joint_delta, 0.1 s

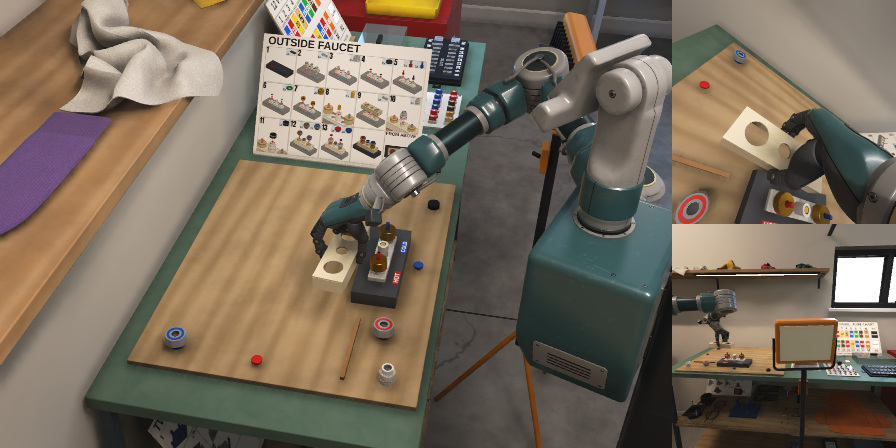R joints 99 51 -114 118 -130 54 -110, 531 -114 141, 0 -1 -100, 97 23 0, 53, tips 15 12 124, 24 79 125, 7 80 125, -10 43 56, -22 42 51. Torso joints 791. Base. Camera -121 940 1152, 42 -67 -60, -85 -53 0

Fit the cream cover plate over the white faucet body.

R531589479513559433350485t501519498i499491499m500491498r500500500l500500500 B500500500
